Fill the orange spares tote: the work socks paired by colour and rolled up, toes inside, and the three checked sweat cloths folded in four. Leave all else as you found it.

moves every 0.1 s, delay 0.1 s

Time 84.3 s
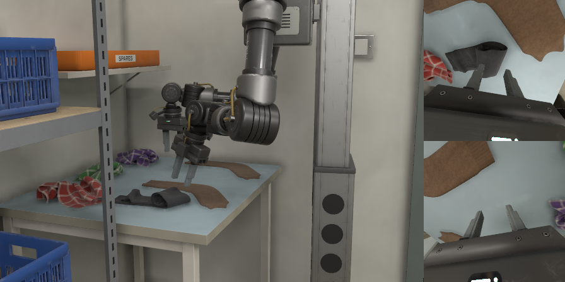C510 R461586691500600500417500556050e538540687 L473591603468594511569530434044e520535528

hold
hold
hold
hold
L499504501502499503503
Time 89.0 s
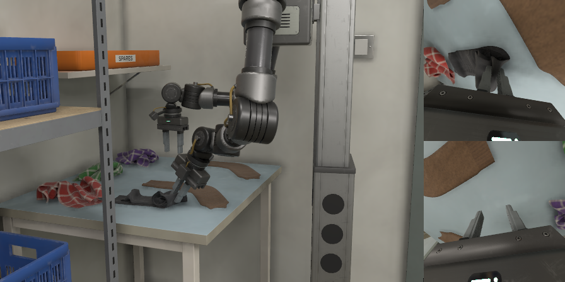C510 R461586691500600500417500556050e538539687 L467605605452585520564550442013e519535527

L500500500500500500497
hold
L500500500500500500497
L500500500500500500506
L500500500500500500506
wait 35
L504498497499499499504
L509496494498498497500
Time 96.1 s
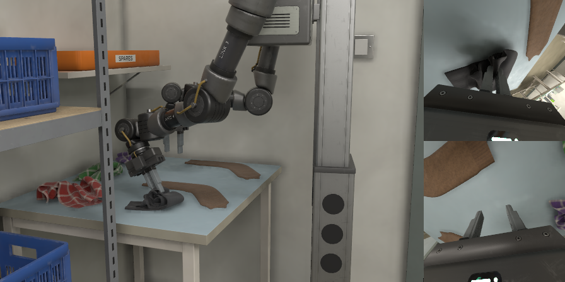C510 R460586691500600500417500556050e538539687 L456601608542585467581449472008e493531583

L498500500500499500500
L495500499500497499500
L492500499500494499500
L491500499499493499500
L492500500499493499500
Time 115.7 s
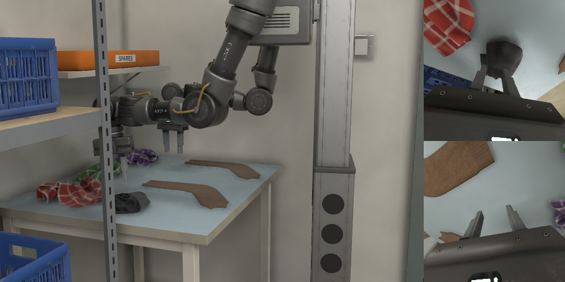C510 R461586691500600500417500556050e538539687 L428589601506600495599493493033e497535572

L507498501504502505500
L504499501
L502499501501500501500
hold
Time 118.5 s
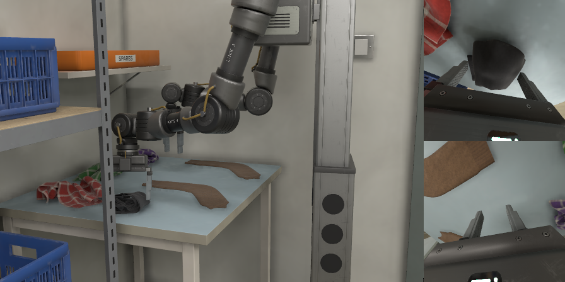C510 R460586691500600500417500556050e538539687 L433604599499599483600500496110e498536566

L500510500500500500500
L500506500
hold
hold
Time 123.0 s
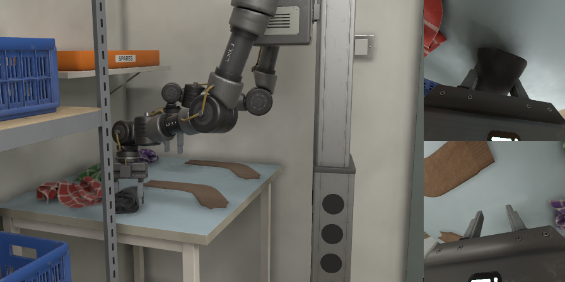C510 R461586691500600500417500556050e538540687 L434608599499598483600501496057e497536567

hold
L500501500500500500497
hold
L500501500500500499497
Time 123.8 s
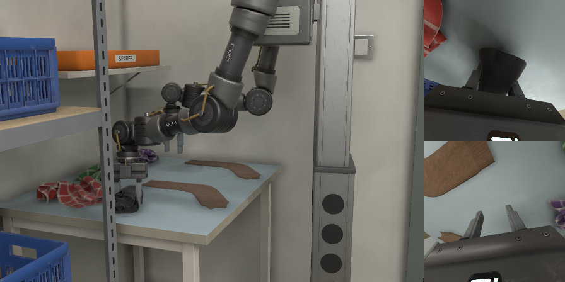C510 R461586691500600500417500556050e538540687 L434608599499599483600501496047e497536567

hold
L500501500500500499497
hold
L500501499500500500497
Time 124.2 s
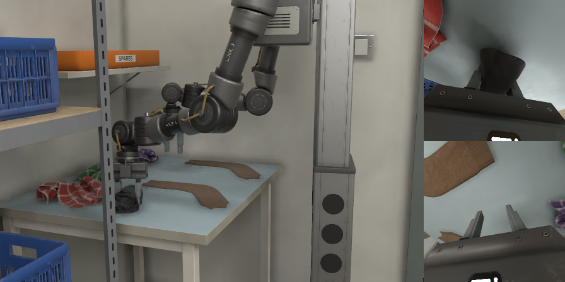C510 R461586691500600500417500556050e538540687 L433608599499599483600500496042e497536567

hold
L500501500500500500497
L500501500
L500501500500500500497
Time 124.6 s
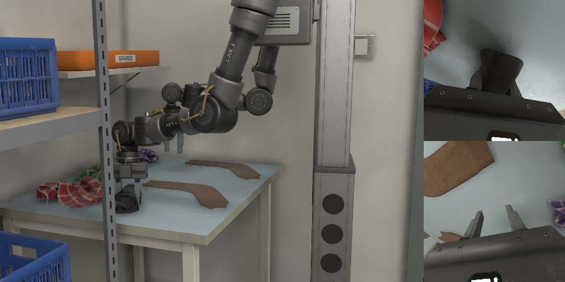C510 R461586691500600500417500556050e538540687 L433608599499599483600500496038e497536567

hold
L501501500500500500497
hold
hold
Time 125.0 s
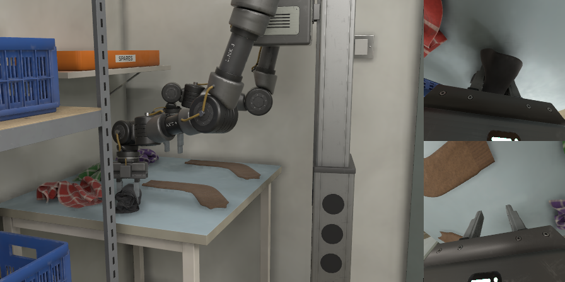C510 R461586691500600500417500556050e538540687 L434608599499599483600501496035e497536566

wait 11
L500494500499502500500
L500486500499504500500
L499476501499506500497
L499469501499507500500
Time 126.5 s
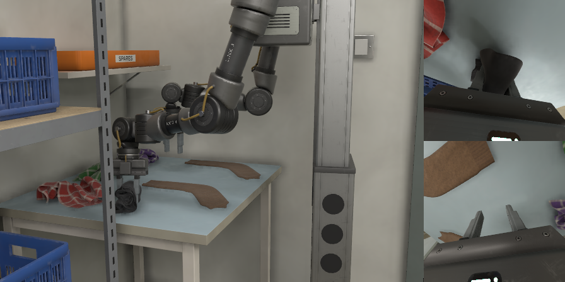C510 R460586691500600500417500556050e538540687 L433604599498598482600501492034e498536565

L499464501498508500500
L499465501498508500497
L499471502498506500500
L499478501499504500497
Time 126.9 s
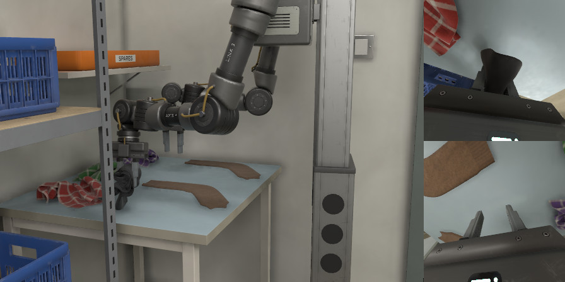C510 R461586691500600500417500556050e538540687 L433592599496598481598501483030e498536563

L500486501499503499500
L500492500500502499497
L500496500500501500500
hold
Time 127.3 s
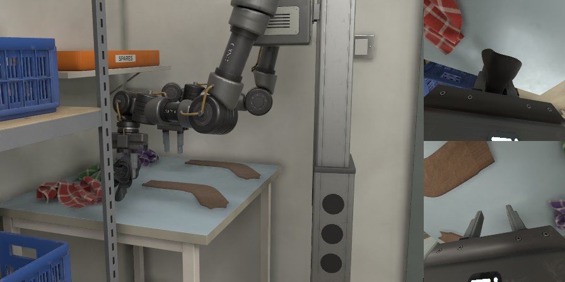C510 R460586691500600500417500556050e538540687 L433586600496598480598500479027e497536563

L500500500
hold
hold
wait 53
L499496501499504501500
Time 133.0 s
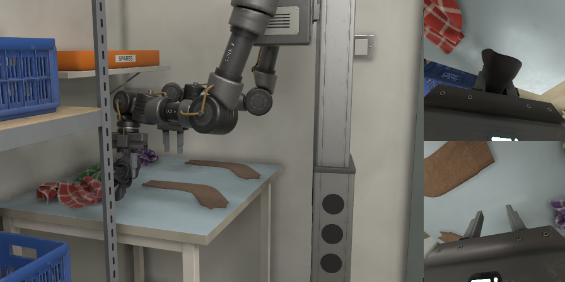C510 R460586691500600500417500556050e538540687 L433586600495598480598500479027e497536563

L498492503498508501500
L495487505496513503500
L494484507495516503500
L493481508495518504500
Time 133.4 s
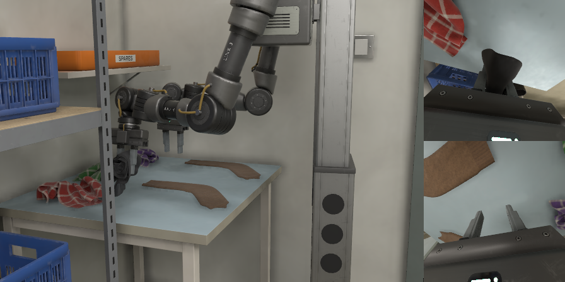C510 R460586691500600500417500556050e538540687 L431582601489597477593502464026e494535562

L493481509495519504500
L494481508495519504500
L493481508495519504500
L494481509496519504500
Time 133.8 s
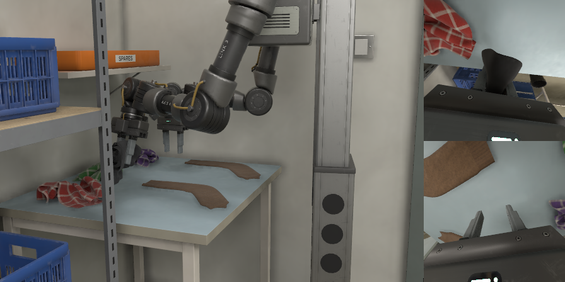C510 R460586691500600500417500556050e538540687 L429575605477594475581504442026e491534560

L493481509495519504500
L493481509495519504500
L493481509495519504500
L494481509495519504497
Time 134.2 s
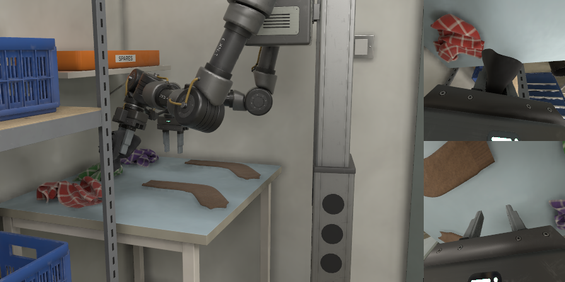C510 R460586691500600500417500556050e538540687 L426568608467591475566503425026e488532559

L494480509495519504496
L494480509495518504508
L494479509496518505497
L495475509497518508500e494497494
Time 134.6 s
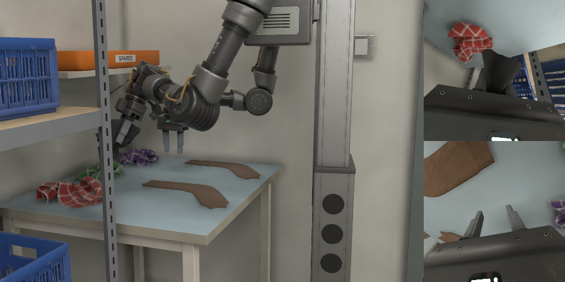C510 R460586691500600500417500556050e538540687 L424559612455587480542501409025e484530557

L497471509499517510500
L498469509500516511500
L499468509500516512500
L499468509500516512500
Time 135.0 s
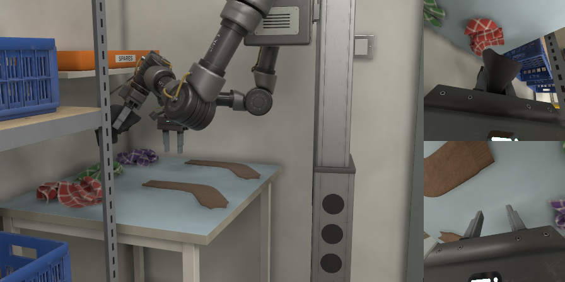C510 R461586691500600500417500556050e538540687 L423548615439579491520504402023e481528553

L499468509500516512500
L499468509499516511500
L500467510499516512500
L500467510500516512500
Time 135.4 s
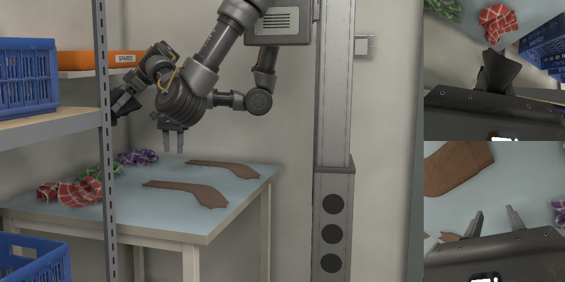C510 R460586691500600500417500556050e538540687 L422535619427568505498505400023e476524547

L500467510500516512500
L500467509500516511500
L501467510500516511500
L500464510500514510500
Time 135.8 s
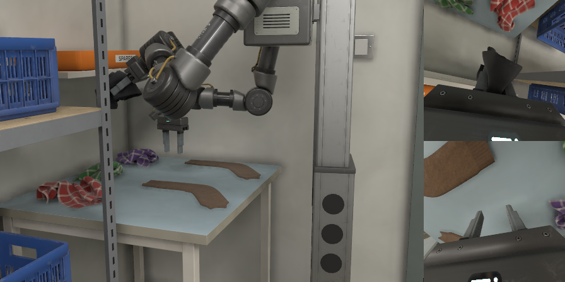C510 R460586691500600500417500556050e538540687 L423522623420556522475503403023e470518541

L500461511500512508500
L499455513500508504500
L498451513499504501500
L497449512499502499500
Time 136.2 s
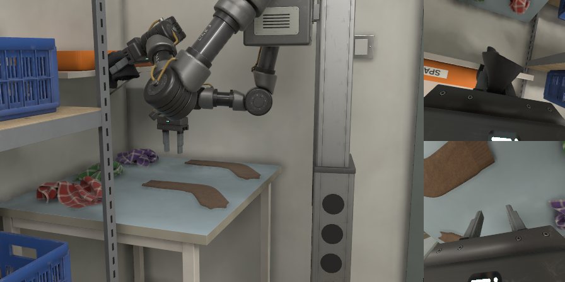C510 R460586691500600500417500556050e538540687 L422505627420551531464500407023e474524550

L496447512499501498500
L492448514499501497500
L487453515499501497500
L477461518498501495500
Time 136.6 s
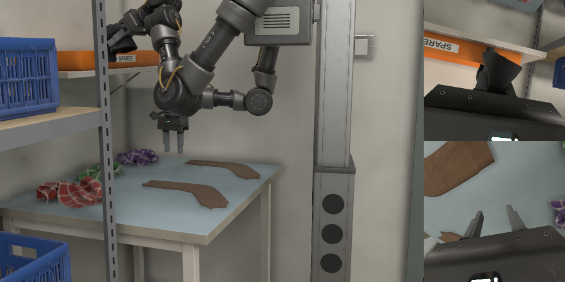C510 R461586691500600500417500556050e538540687 L419486633422554532462500408023e472521575

L469468520497500493500
L469476519497500492500
L475483516497500494500
L484490510498500496500
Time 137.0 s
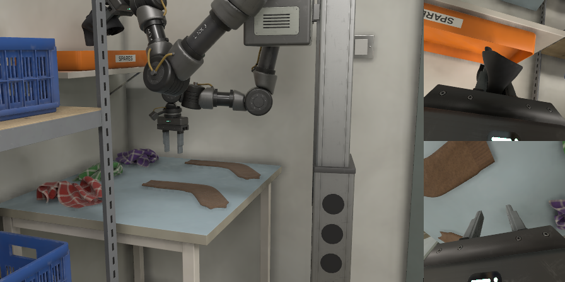C510 R460587691500600500417500556050e538540687 L408476640428563530462501408023e464509590

L491493505
L496496501
L499498500500500500500
L500500500
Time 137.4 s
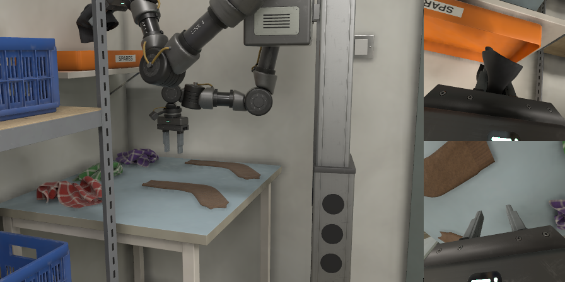C510 R461586691500600500417500556050e538540687 L405474641429564529462500408023e462507593

hold
hold
hold
hold
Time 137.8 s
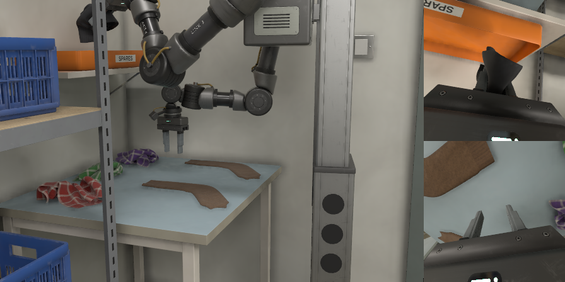C510 R460586691500600500417500556050e538540687 L405474641429564529462500408023e462507593

hold
hold
hold
hold
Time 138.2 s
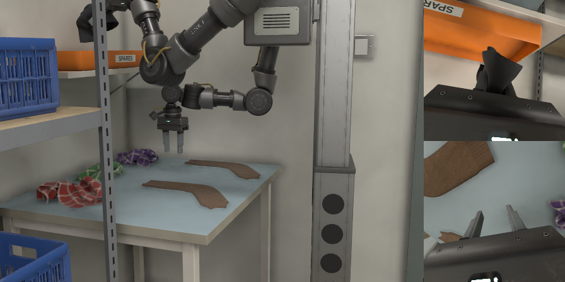C510 R460586691500600500417500556050e538540687 L405474641429564529462500408023e462507593

hold
hold
hold
hold
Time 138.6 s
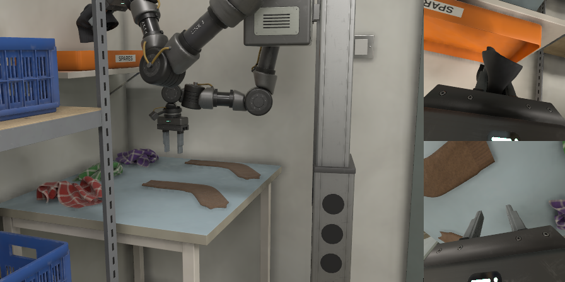C510 R460586691500600500417500556050e538540687 L405474641429564529462500408023e462507593

hold
hold
hold
hold
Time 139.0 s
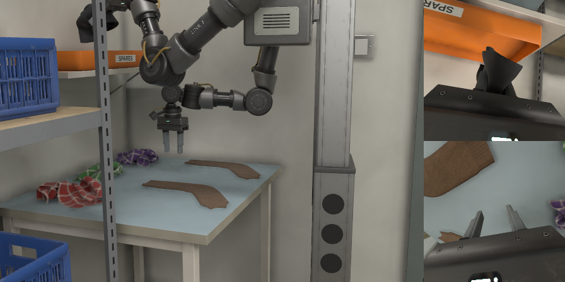C510 R460586691500600500417500556050e538540687 L405474641429564529462500408023e462507593

hold
hold
L494501503499500499500
L487502507499500497500
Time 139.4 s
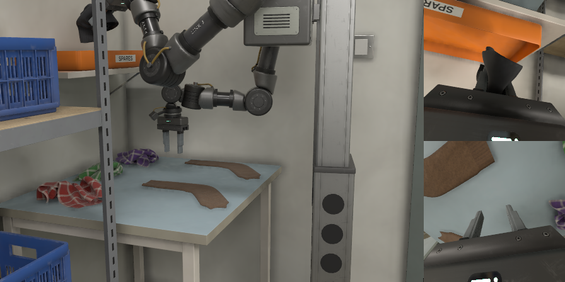C510 R461586691500600500417500556050e538540687 L405474641430565529462500408023e462506593

L478503513498500495500
L473504517497500494500
L470505519497500493500
L469504518497500493500
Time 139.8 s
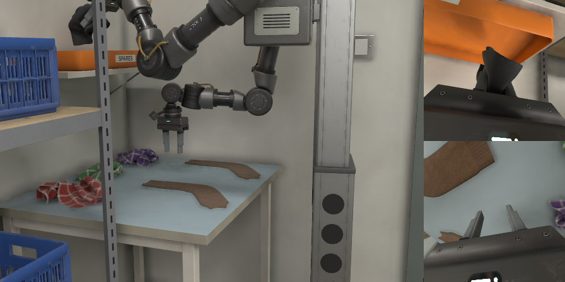C510 R460586691500600500417500556050e538540687 L395476647435571527462500407023e459500597

L469504518497500493500
L469504517497500493500
L471509516497500493500
L472514514497500492500
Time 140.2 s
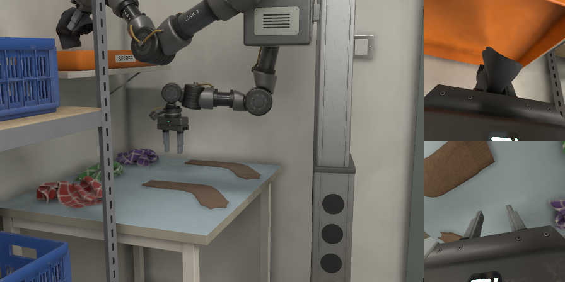C510 R460586691500600500417500556050e538540687 L383478654443578523462500407023e455489603

L475520512497500491500
L476524510496500491500
L477527507496500491500
L478527504496500491500
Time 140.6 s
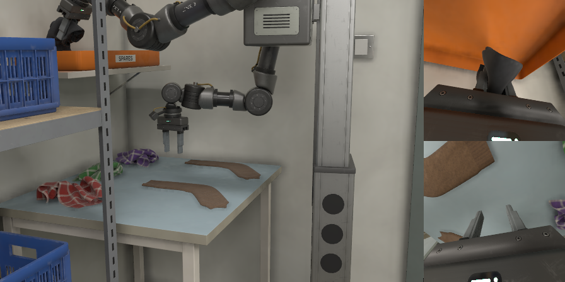C510 R460586691500600500417500556050e538540687 L374486658452585520462500407023e453482606

L481527494497500492500
L484528485498500494500
L486528477498500495500
L487525475498501495500
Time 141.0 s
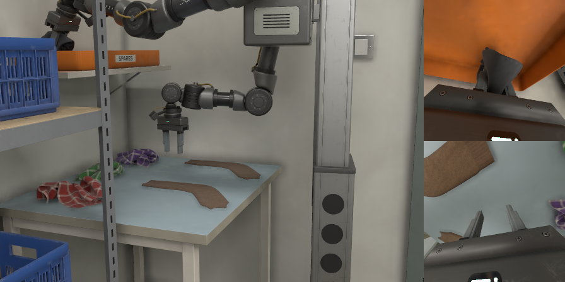C510 R460587691500600500417500556050e538540687 L366498654461591516462500407023e449474605

L490519478
L492513483499500498500
L495508490
L497504494
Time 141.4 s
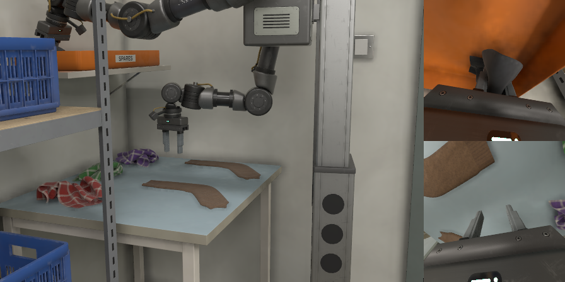C510 R460586691500600500417500556050e538540687 L363504647465592515462500407023e448474602

hold
L500500498
L500500499500500499500
hold
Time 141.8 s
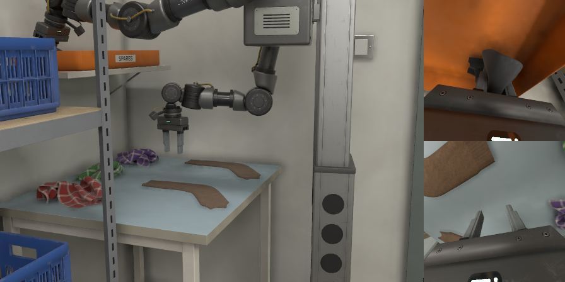C510 R460586691500600500417500556050e538540687 L363505646465593515462500407023e447474601

hold
hold
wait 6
L501500500499500500500
L501500500497500501500
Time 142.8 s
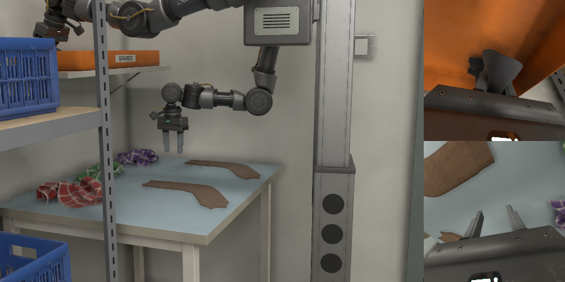C510 R460586691500600500417500556050e538540687 L363505646466593514462500407023e447473601

L500500501494500503500
L500500502490500504500
L501500502487500505500
L502501502485500506500
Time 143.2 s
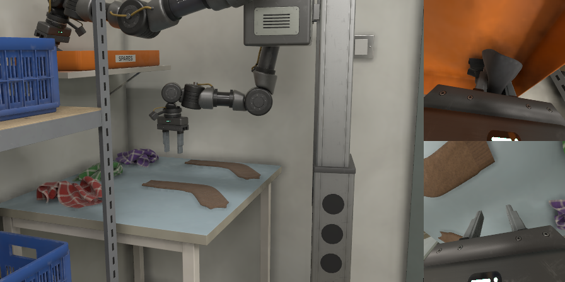C510 R460586691500600500417500556050e538540687 L363505646463592507462492408023e447472602

L502501502485500506500
L501500502488500505500
L500500501491500504500
L500500501494500503500
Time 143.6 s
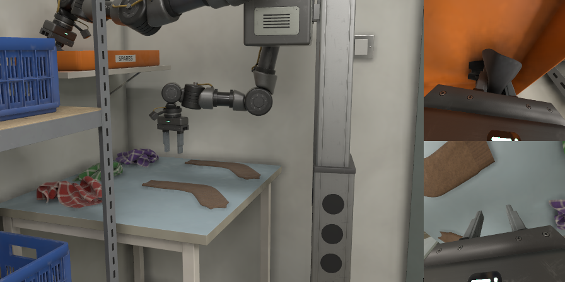C510 R461586691500600500417500556050e538540687 L363505647455589489464471411022e448468605

hold
hold
L500500500499500500500
hold
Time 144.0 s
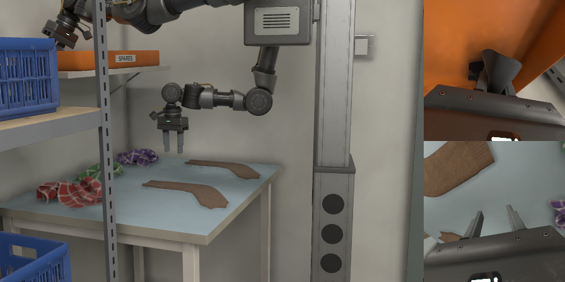C510 R461586691500600500417500556050e538540687 L363505648453587485465466413022e448467606

hold
hold
L500498498500501500540
L499496497500501500540
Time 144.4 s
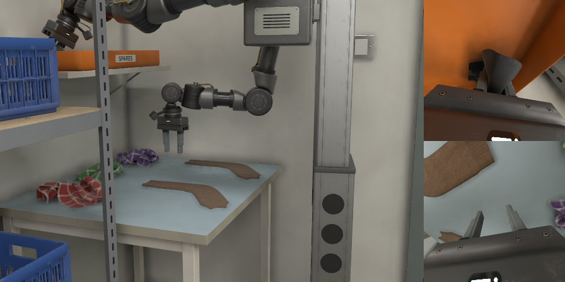C510 R461586691500600500417500556050e538540687 L363505648453587485464466413022e448467606

L499496497500500500540
L499497498500500500531
L500498499
L500500500500500500500
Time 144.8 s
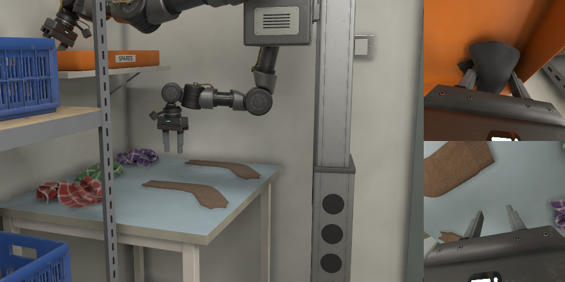C510 R461586691500600500417500556050e538540687 L363503646453587485464466413066e448467606

hold
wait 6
L501500500
L502497501501500500500
L503492502503500500500
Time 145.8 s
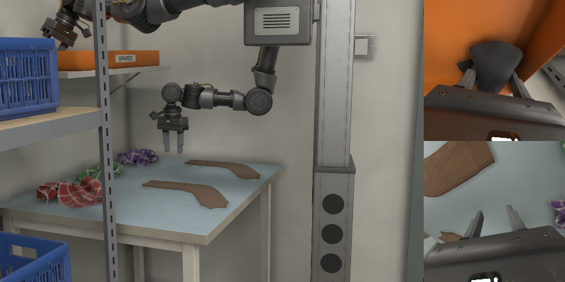C510 R461586691500600500417500556050e538540687 L363503647453587485464466413065e448467606

L505486503505501500500
L507481504507501500500
L508479504507501501500
L508479503508501501500
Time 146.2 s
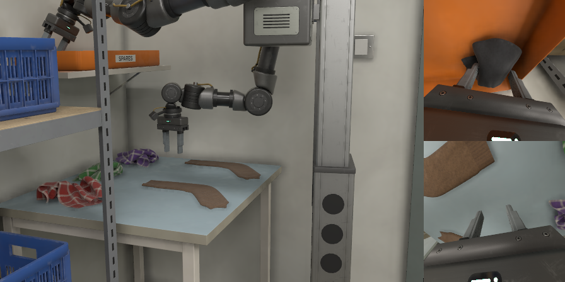C510 R460586691500600500417500556050e538540687 L365497648453588492463472411066e448471604

L509479501509501501500
L509480499509500500500
L509480499510500500500
L509480499510501500500
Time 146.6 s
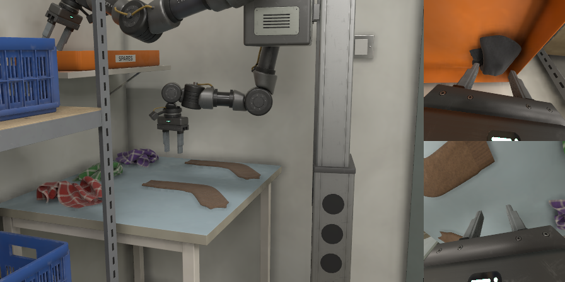C510 R460586691500600500417500556050e538540687 L368490649452588501463481409066e448475602

L508484499508501501500
L506488499506500501500
L503493499
L502495500502500500500
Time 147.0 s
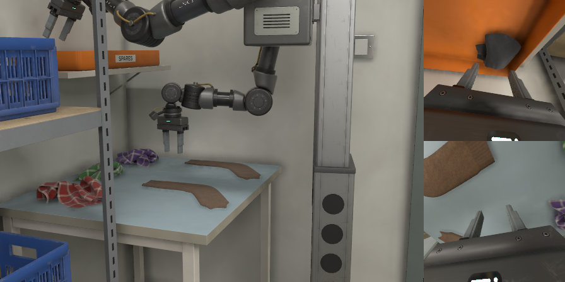C510 R461586691500600500417500556050e538540687 L371484648451587512462491408066e449479602

hold
hold
hold
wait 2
B500500496
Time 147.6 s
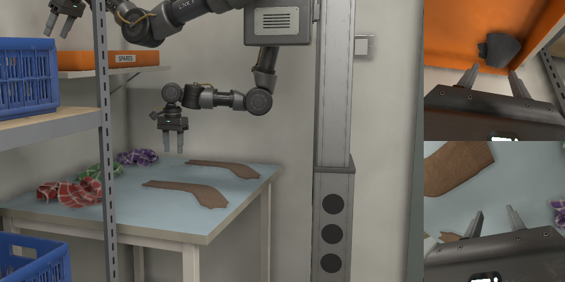C510 R460586691500600500417500556050e538540687 L372483648451586513462493408066e450479602

B500500485
B500500468
R501500502 L501499502 B500500451
L501499504 B500500439
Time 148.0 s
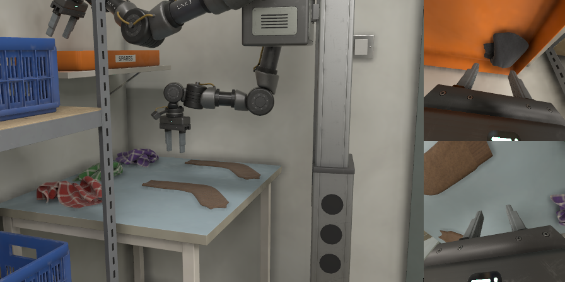C510 R463586695500600500420500559050e541540688 L373483656452586516458493409066e449479607

L502499504 B500500433
B500500434
B500500440
R500499498 B500500451
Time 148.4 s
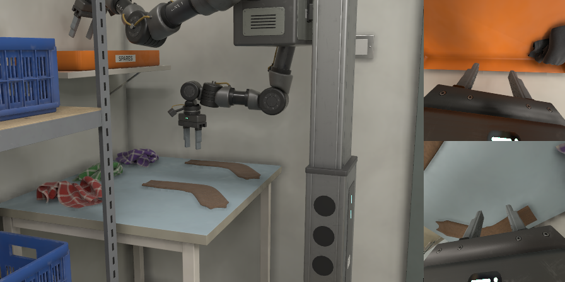C510 R482587714500600500434500575050e557540690 L385483696456586525440493420066e449479633

L499500498 B500500467
L498500498 B500500484
R499500499 L498500498
R498500498 L498501497
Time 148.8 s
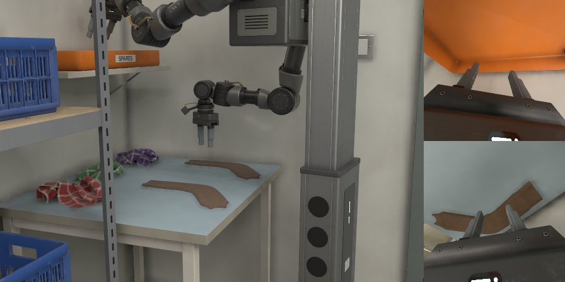C510 R490586720500600500440500580050e561540690 L392482710458586528434493425066e450479640

hold
L500500499
R501500501
hold
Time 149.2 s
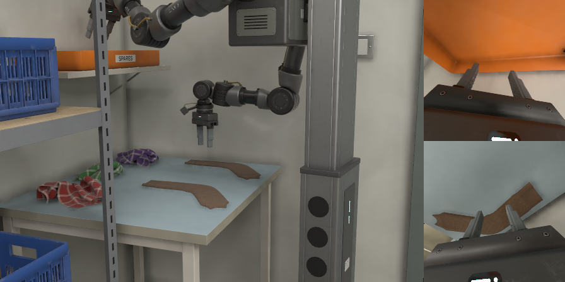C510 R489586719500600500440500580050e561540690 L391483708459586529434493425066e450479639

hold
hold
L507499495502498502497
L515498490505496505500
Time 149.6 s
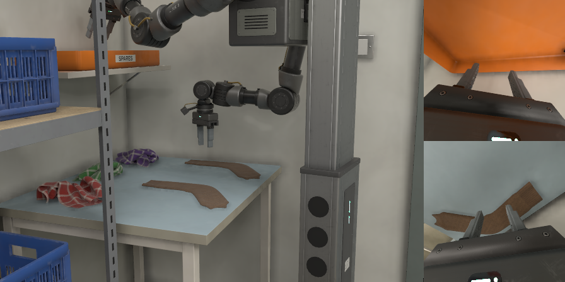C510 R489586720500600500440500580050e561540690 L392483709458586529434493425066e450480639

L526497484509494508500
L533496480511493510500
L537496477512492510497
L538496476513491511500
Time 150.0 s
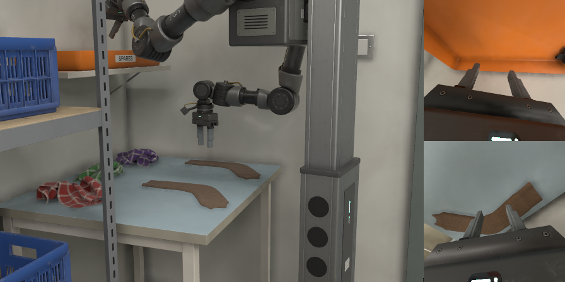C510 R490586720500600500440500580050e561540690 L402481702446577535441495419059e451495630

L539497475513493512497
L540500473511496513500
L540501470510499514497
L539502470509500514500
